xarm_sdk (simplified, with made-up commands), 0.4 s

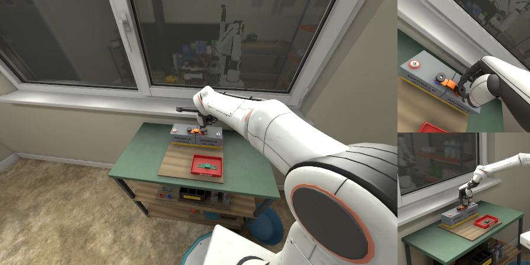R 539 401 140, 0 0 -100, 95 30 0, 2, tips 5 50 175, 33 84 178, 9 62 104, -13 57 93, -30 57 83. Camera 17 192 644, 66 30 -69, 41 -91 0
arm.set_servo_cartesian([539.2, 401.1, 139.5, -179.8, -0.1, 107.5])
arm.set_gripper_position(10)
arm.move_thumb(5.0, 50.3, 175.0)
arm.move_index(32.7, 84.4, 177.9)
arm.move_middle(9.4, 62.0, 104.2)
arm.move_ring(-13.4, 56.7, 93.1)
arm.move_little(-29.6, 56.8, 83.2)

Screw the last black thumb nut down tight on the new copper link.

arm.set_servo_cartesian([538.2, 401.8, 140.0, -179.7, -0.1, 107.3])
arm.set_gripper_position(0)
arm.move_thumb(26.0, 62.4, 170.8)
arm.move_index(24.4, 71.9, 172.9)
arm.move_middle(9.4, 61.9, 104.2)
arm.move_ring(-13.4, 56.7, 92.4)
arm.move_little(-29.3, 56.8, 83.4)
